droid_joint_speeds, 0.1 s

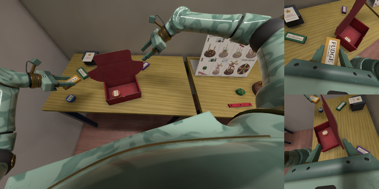R joints 91 51 -95 91 136 -58 144, 538 -163 1075, 16 68 -71, 97 -23 0, 70. L joints 33 37 -13 85 -131 94 -80, 548 274 985, 34 -63 -70, -88 -48 0, 47. Torso joints 397. Base. Camera 110 -19 1417, 47 -15 -87, -30 -95 0

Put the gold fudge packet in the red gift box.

[0.00, 0.00, 0.00, 0.00, 0.00, 0.00, 0.00, 0.37, -0.22, -0.16, -0.15, 0.52, -0.15, 0.02, 0.16, 0.57, 0.000, 0.000, 0.000, 0.00]
